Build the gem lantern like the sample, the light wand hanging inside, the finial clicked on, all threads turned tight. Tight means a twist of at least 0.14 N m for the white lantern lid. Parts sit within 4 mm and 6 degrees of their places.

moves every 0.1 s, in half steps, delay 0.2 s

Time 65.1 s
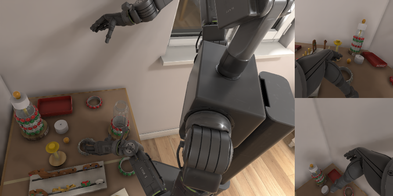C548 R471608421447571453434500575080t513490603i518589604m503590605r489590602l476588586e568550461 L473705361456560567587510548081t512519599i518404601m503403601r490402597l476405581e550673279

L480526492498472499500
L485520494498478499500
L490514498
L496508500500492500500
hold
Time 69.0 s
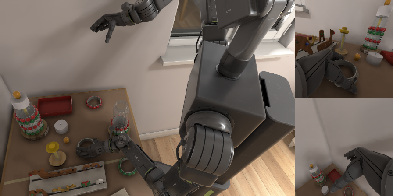C548 R471609422447571453434500575080t513490603i518589604m503590605r489590602l476588586e568550461 L460723364440562550570510571081t513509604i519416606m502408605r489410601l478417588e546676302

L517380507504522502500e498496443
L525370513503530503500e489492437
L532366517505534504500e484490439
L537368520505538504500e480488444
L540368523506540502500t499488503m503508501r501502501l499498499e470488451
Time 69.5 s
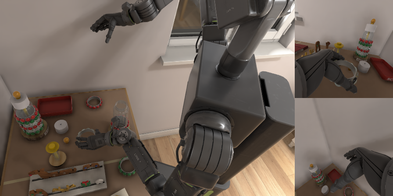C548 R471608421447571453434500575080t513490603i518589604m503590605r489590602l476588586e569550461 L463701366447561559578510561081t513509604i518416606m502408605r489410601l477417588e546676292

L547372528506540502500e463488459
L552374532506542502500
L558380537506542502500m503508501r501501500l500501501
L567386543506542502500
L576402551506540502500e463496511
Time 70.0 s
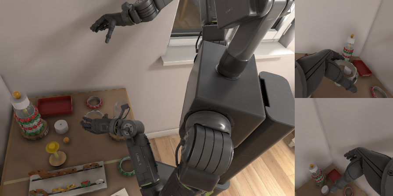C548 R471608421447571453434500575080t513490603i518589604m503590605r489590602l476588586e569550461 L473674372465558574592509537081t513509604i518416606m503407605r489409601l477416588e540674283

L589422558506538502500t498489502m502509501r501497499l500499500e473500523
L592456560506536502500e488504523
L585496557504530500500e507506514
L566526545504524500500t500491502i497503500m502510501r499501500l500501500
L542540528503516499500
